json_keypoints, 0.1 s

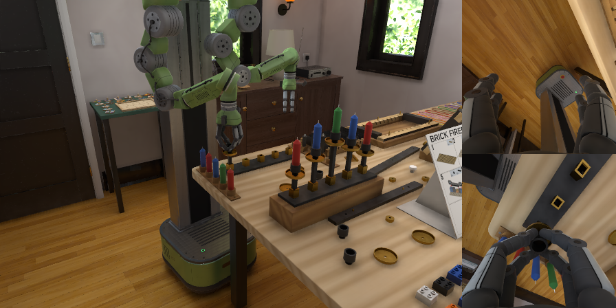R 347 -99 115, 0 0 -100, 88 47 0, 1, tips 19 -8 145, 18 9 145, -18 7 146, -18 -7 146. L 128 464 128, 0 0 -100, 70 -71 0, 126, tips 18 74 147, 18 -74 147, -18 -74 147, -18 74 147. Base. Camera 1305 -827 599, -73 56 -40, 61 79 -2
{"right": {"points": [347.2, -99.2, 234.7, 338.1, -104.3, 114.7, 356.6, -94.4, 114.7], "thumb": [19.3, -8.4, 145.3], "index": [18.4, 8.6, 145.3], "middle": [-18.4, 6.6, 146.5], "ring": [-18.4, -6.5, 145.9]}, "left": {"points": [128.5, 464.0, 247.7, 179.5, 411.7, 127.6, 77.2, 516.1, 127.7], "thumb": [18.4, 74.0, 146.6], "index": [18.4, -74.1, 146.5], "middle": [-18.4, -74.1, 146.5], "ring": [-18.4, 74.1, 146.5]}, "base": [0.0, 0.0, 0.000]}

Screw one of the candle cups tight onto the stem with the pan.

{"right": {"points": [348.0, -98.7, 235.4, 337.9, -98.5, 115.4, 357.8, -99.4, 115.4], "thumb": [18.6, 0.4, 141.1], "index": [18.4, -4.7, 139.4], "middle": [-18.4, -10.0, 138.5], "ring": [-18.4, 8.3, 138.4]}, "left": {"points": [128.3, 464.3, 247.5, 179.1, 411.9, 127.5, 76.9, 516.3, 127.6]}}
